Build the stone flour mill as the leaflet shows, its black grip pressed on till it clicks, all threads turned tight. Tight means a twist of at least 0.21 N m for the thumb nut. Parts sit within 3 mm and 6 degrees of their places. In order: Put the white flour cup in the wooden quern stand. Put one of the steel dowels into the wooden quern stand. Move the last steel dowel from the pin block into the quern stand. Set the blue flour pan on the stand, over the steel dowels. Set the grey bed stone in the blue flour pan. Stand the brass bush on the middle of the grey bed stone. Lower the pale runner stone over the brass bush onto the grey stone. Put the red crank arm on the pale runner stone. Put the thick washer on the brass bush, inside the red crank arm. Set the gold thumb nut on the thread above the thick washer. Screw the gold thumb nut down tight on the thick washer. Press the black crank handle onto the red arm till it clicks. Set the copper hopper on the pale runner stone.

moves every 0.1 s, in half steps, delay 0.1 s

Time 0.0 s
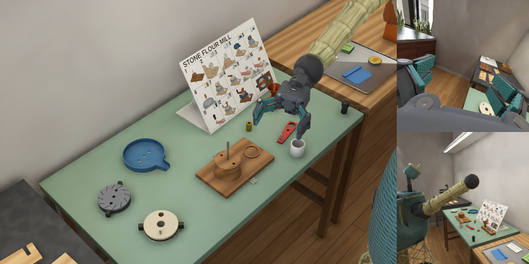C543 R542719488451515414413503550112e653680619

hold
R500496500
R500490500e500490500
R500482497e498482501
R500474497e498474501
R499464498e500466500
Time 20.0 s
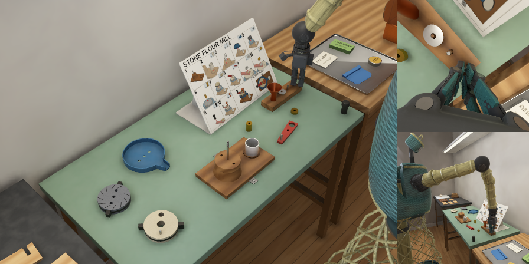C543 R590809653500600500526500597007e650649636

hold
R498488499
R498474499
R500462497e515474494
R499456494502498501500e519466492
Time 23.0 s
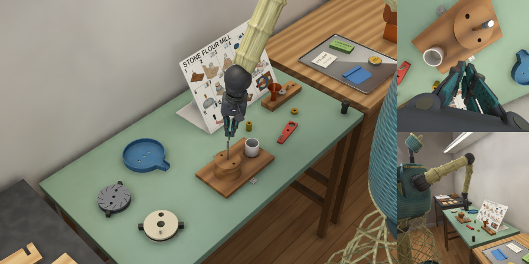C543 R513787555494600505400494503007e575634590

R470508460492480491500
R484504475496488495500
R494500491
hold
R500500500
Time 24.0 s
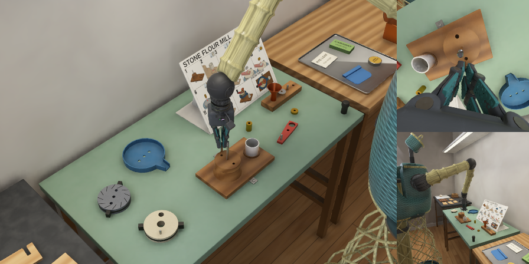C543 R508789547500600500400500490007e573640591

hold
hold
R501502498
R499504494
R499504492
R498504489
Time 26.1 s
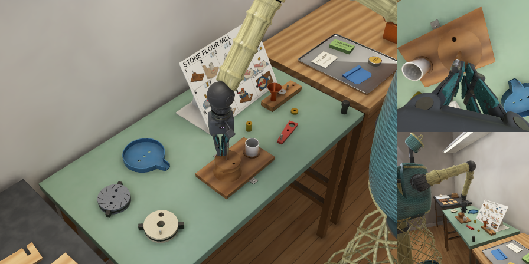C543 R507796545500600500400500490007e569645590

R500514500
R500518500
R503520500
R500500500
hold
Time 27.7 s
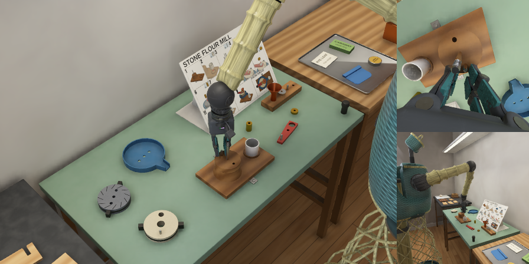C543 R508796545500600500400500490020e570646590

R502458501
R509456512504506505500
R521468526507512510500
R534478548509520514500e519434485
R547488566511526518500
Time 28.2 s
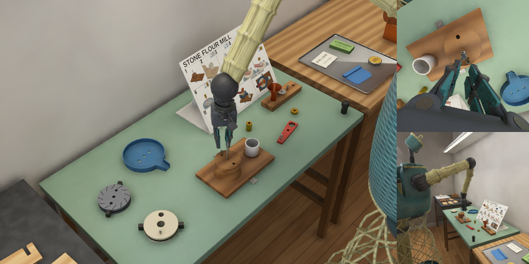C543 R512787551493600505400493499020e575633589

R555492577510528520500
R557492581507530520500e534456508
R560492586507530520500e558482552
R562494587504530518500
R563494588501532516500
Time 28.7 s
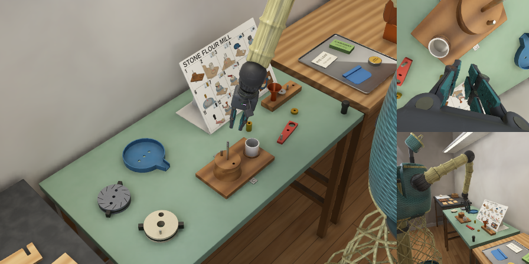C543 R526785571479597514406476522020e588624598

R563494586497532513500
R563492583496532509500
R563492586494532508504
R563492586492530507500
R564496587492530504500e602508550
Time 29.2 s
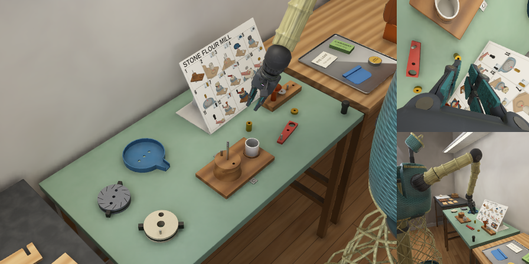C543 R545783598473595518421468553024e617627619

R563498586492530504500e597506541
R563500586490532503500e585502530
R563502586488532499500e565490514
R564508584486530495500e537484501
R561512582486530489500e510480493
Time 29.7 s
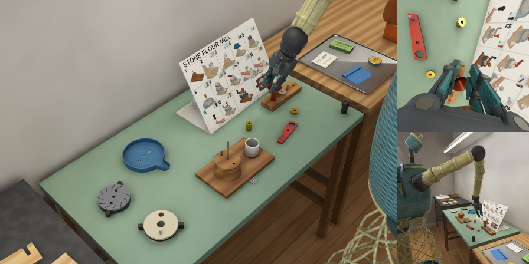C543 R563784622477596514440475576024e638626626

R557516576485530486500
R556518575485530486500
R555522572485528483500
R550522563485524483500
R541522552487522485500
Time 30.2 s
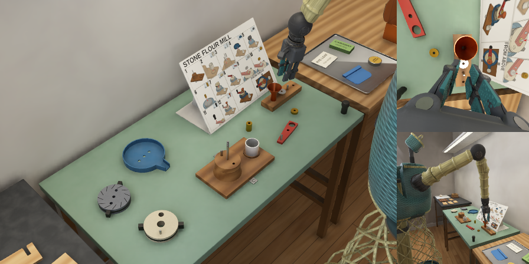C543 R577789641492600505459492591024e649632631

R526516535491516488500
R514508521496510492500
R507502508
hold
hold
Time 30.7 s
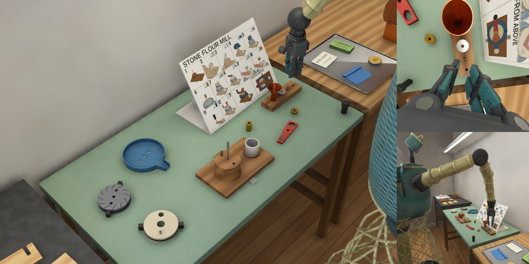C543 R583792648500600500469500595024e653637633

hold
R499524502
R497548500
R497564500
R497566500
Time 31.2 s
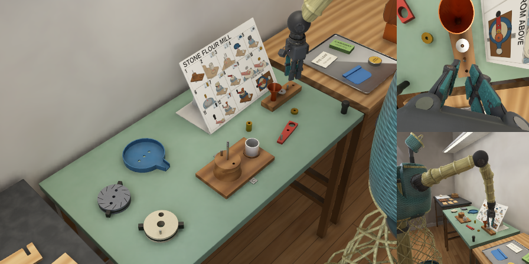C543 R583801648500600500469500595024e649643635

R500552500e469532504
R501534498
R500514497
hold
hold
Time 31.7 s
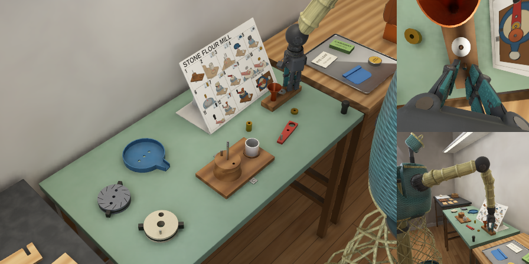C543 R583809648500600500469500595024e644649636

R500500500500500500476
hold
hold
hold
hold
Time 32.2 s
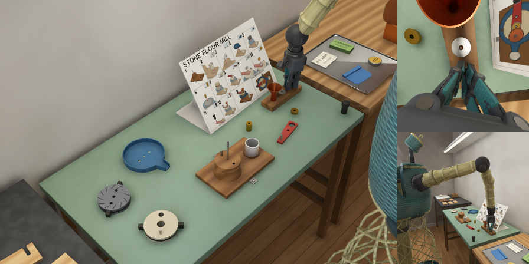C543 R583810649500600500469500595006e644649636

hold
R498486499
R500474497
R501462498
R500452497502502501500
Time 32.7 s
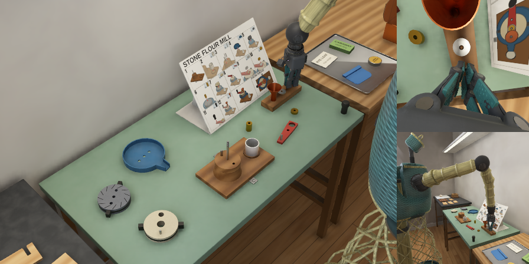C543 R583803649499600500469500595006e647646635

R494438491505504506500
R489426482510506513500e509422474
R479422461511508516500e482406461
R469428441512510517500e442398444
R464448432511510516500e425414440
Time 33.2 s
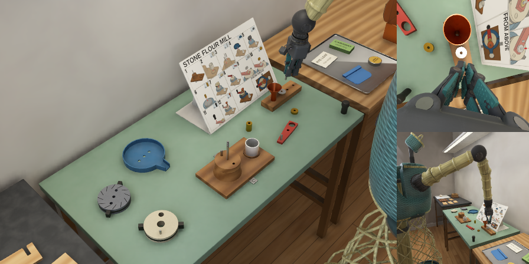C543 R578786641487599509476488596006e643624626

R465468430507508513500e466458469
R466478426506508512500e528504509
R462484418505510514500e550534530
R454490409505510514500e531546531
R446494403503510510500e502548524
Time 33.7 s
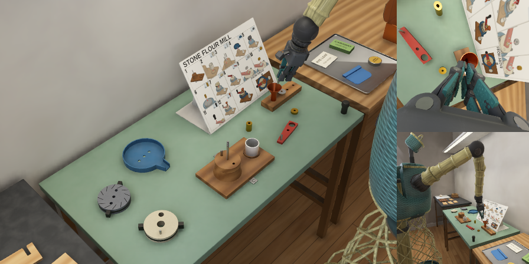C543 R568780619477596516486480597006e645624626

R443498396501510508500e476544515
R446502396498510506500e455536506
R452506398498510503500
R453508404498510503500
R453510404496510502500
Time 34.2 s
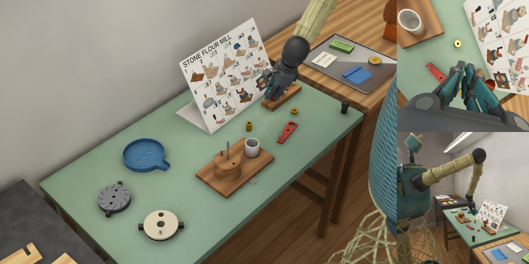C543 R552781589475595518497480598006e630634627

R450510401494510501500
R449510398493510500500
R451510400492510497500
R452510401492508494500
R452512401488510489500
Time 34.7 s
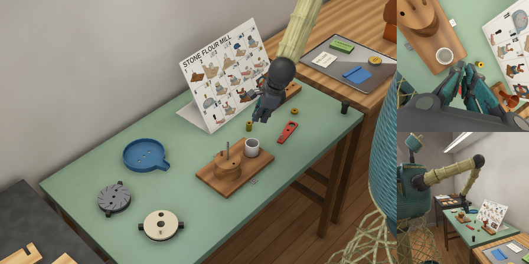C543 R540784564479597515505486599006e605640618

R452512401487510487500
R454514399487510485500
R454512402485510483500
R459512416487508485500
R467510432488506486500
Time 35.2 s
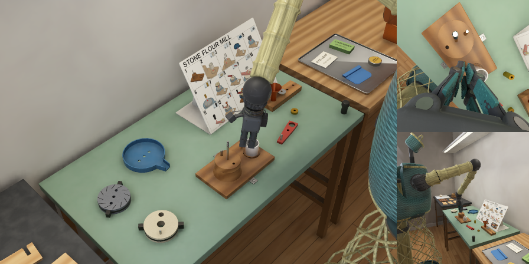C543 R526788536496600504514497599006e583646604

R478508453492506491500
R486504472495504494500
R494502488
hold
hold
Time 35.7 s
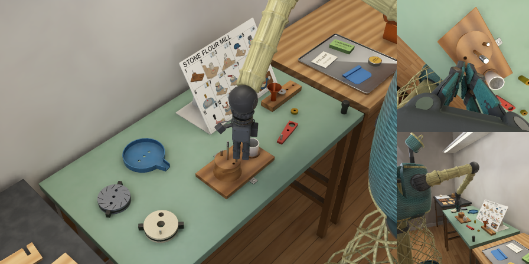C543 R524789531500600500516500599006e578650601

hold
R498502499
R493504500
R490506500
R490506500
R493506500
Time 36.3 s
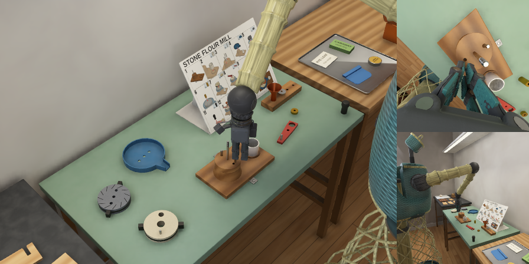C543 R522790531500600500516500599006e577651600

R497508500
R500510500
R500512500
R500510500
R501510498
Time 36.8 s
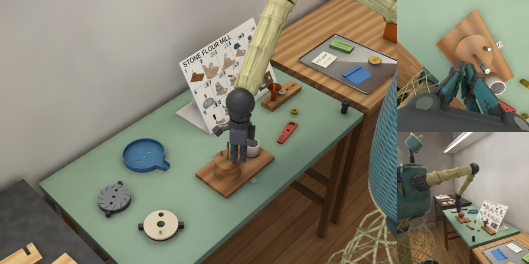C543 R522793531500600500516500599006e576653600

R501510498
R500510500
R500510500
R500510500
R501510498
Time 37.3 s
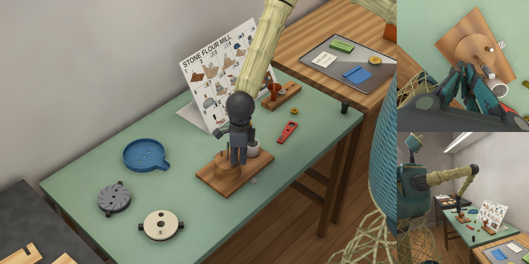C543 R522796531500600500516500599006e575655600

R501508498
R500506500
R500510500
R500512500
R500514500
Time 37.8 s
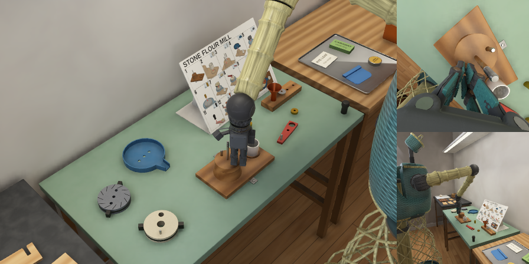C543 R522796531499600500516500599006e575655600

R500518500
R500520500
R500500500500500500500
hold
hold
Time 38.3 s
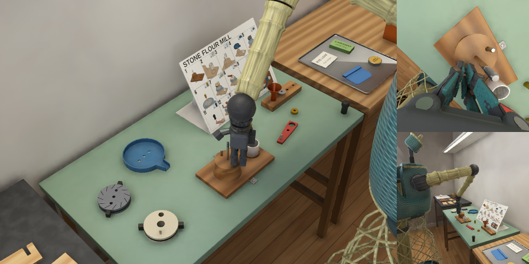C543 R522796531498600501517500599006e575655600

hold
hold
hold
R500500500498500499514
hold
